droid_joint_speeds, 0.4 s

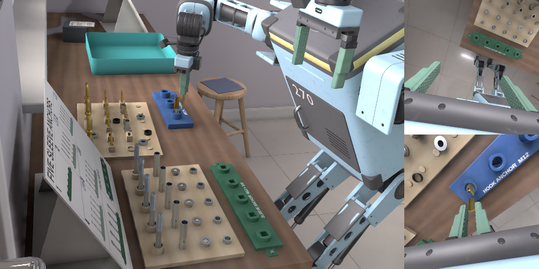R joints 129 78 -96 136 -88 91 -84, 359 -330 124, 1 -1 -100, -61 -79 1, 14. L joints 25 137 40 108 143 -96 41, 368 278 419, 0 0 -100, 0 -100 0, 110. Torso joints 347. Base. Camera 907 907 689, -40 -79 -47, -91 41 9

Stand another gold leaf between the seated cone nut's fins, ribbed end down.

[-0.02, 0.00, -0.01, -0.05, 0.00, -0.02, -0.03, 1.00, 0.00, 0.00, 0.00, 0.00, 0.00, 0.00, 0.00, 0.00, 0.000, 0.000, 0.000, 0.000]
